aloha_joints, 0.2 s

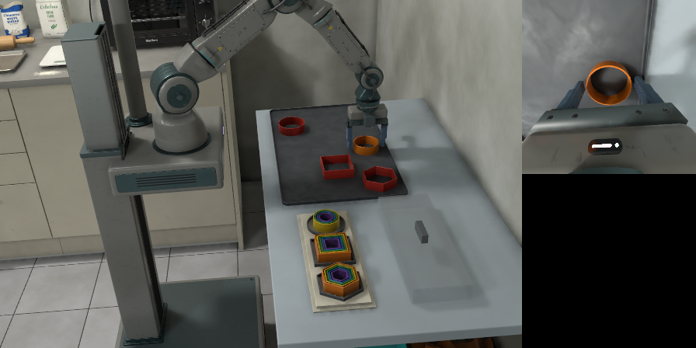R joints -17 51 -7 93 10 37 94, 604 108 27, -1 0 -100, 100 -1 -1, 90. Torso joints 551. Base. Camera 255 -1524 949, 1 85 -52, 100 -5 -6
[-0.288, 0.896, -0.131, 1.621, 0.169, 0.643, 1.646, 0.82, 0.551, 0.000, 0.000, 0.000]

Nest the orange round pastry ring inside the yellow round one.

[-0.287, 0.898, -0.131, 1.618, 0.169, 0.645, 1.645, 0.67, 0.551, 0.000, 0.000, 0.000]
